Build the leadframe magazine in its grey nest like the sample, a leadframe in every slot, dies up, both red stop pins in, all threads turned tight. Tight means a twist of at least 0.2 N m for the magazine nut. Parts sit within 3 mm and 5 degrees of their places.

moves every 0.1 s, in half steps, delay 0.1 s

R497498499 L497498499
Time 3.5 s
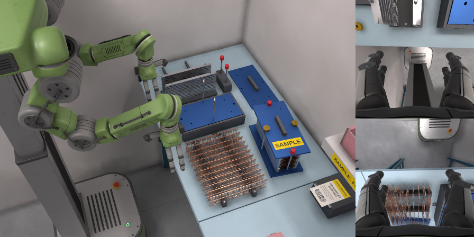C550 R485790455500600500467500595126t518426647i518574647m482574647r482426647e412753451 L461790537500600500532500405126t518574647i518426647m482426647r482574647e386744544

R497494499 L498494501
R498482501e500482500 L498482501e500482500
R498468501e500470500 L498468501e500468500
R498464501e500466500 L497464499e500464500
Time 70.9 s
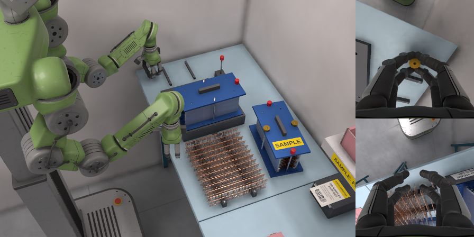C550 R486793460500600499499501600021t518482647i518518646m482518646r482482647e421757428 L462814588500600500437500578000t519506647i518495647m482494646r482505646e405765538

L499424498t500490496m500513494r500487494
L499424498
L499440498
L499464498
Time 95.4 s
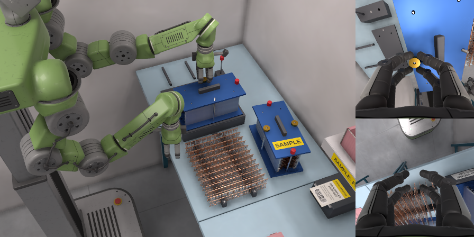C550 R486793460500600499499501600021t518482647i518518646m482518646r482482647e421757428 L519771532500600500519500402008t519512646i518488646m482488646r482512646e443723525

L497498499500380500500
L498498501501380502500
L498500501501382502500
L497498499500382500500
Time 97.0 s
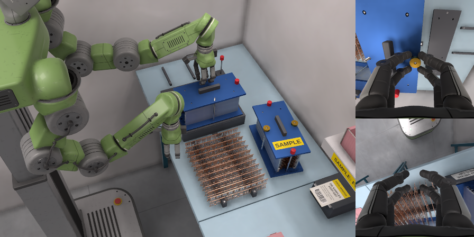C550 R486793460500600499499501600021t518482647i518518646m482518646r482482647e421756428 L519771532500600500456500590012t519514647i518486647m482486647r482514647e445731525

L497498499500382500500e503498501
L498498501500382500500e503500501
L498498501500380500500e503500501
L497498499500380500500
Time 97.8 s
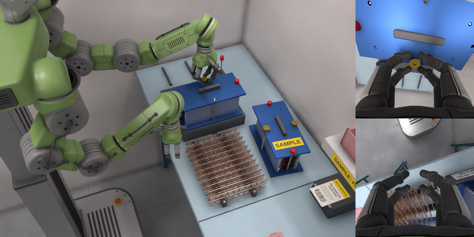C550 R486793460500600499499501600021t518482647i518518646m482518646r482482647e421756428 L519772532500600500417500445012t519514647i518486647m482486647r482514647e445732525

L498498501500430500500
L497500499500472500500
hold
hold
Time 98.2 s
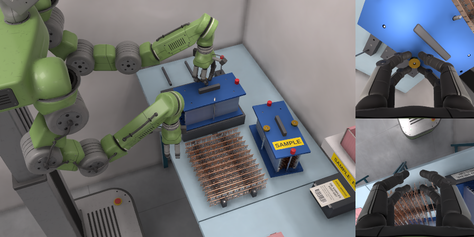C550 R486793460500600499499501600021t518482647i518518646m482518646r482482647e421756428 L519772532500600500447500415012t519514647i518486647m482486647r482514647e446735525

L497498499500506500500t500497500i500504500m500503500r500497500
L497498499500510500500t500495500i500506500m500505500r500495500
L498498501500510500500t500495500m500505500r500494500
L498498501500510500500t500495500i500506500m500505500r500494500
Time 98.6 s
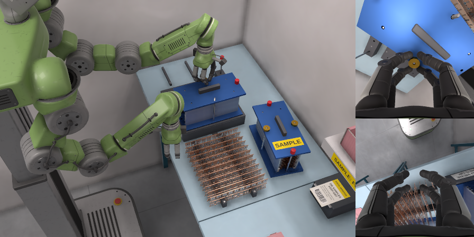C550 R486793460500600499499501600021t518482647i518518646m482518646r482482647e421756428 L519772532500600500444500417005t519511647i518489647m482489647r482511647e446735525

L498498501500514500500t500495500i500506500m500506500r500494500
L497498499500524500500t500497499i500502499m500503499r500497499
L496498500500558500500t500495498i500507497m500507497r500492497
L497498499499592498500t500495498i500508497m500507497r500492497
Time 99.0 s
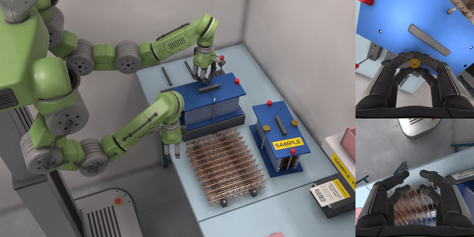C550 R486793460500600499499501600021t518482647i518518646m482518646r482482647e421756428 L519772532500600500432500427000t519507647i518493647m482492647r482507647e446734525

L497498499499612498500i500507497r500493497
L497498499500616500500
L497498499500618500500i500507497
L499498498500618500500t500492496i500514494m500512495r500487494
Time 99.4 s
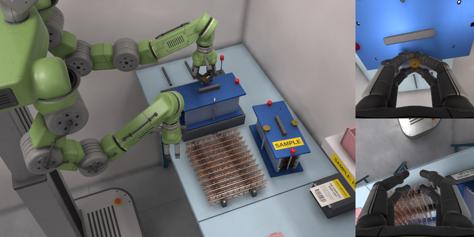C550 R486793460500600499499501600021t518482647i518518646m482518646r482482647e421756428 L518772533500600500400500497000t519506647i518493647m482494646r482507647e445732525

L497498499499616498500t500487493i500520489m500519490r500480489
L497498499499616498500t500486493i500521489m500519490r500479489
L497498499500618500500
L497498499500618500500
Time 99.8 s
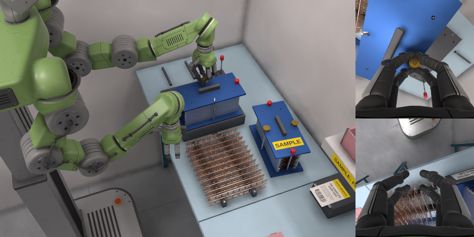C550 R486793460500600499499501600021t518482647i518518646m482518646r482482647e421756428 L519772533500600499431501572000t519505646i518494647m482495646r482506647e444728525

L496498497500616500500
L497498499499616498500
L497498499499616498500
L497498499500616500500
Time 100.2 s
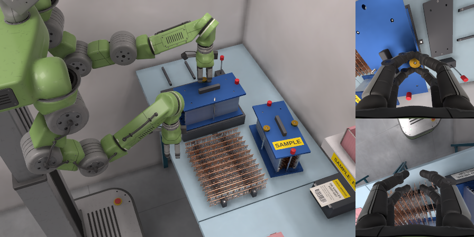C550 R486793460500600499499501600021t518482647i518518646m482518646r482482647e421756428 L519772533500600499507501600000t519505646i518494647m482495646r482506647e443724525

L497498499502618499500e502494499
L497498499499618498500e502504499
L497498499499616498500
L497498499500616500500e503496501
